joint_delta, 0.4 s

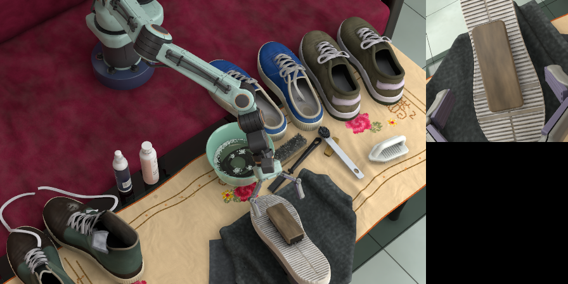R joints 18 70 53 63 42 -8 155, 644 -6 140, 72 -15 -67, -22 -98 -2, 92. Camera 1095 -542 1412, -44 34 -83, 61 79 0

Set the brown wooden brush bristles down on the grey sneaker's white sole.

R502398540493616664486500
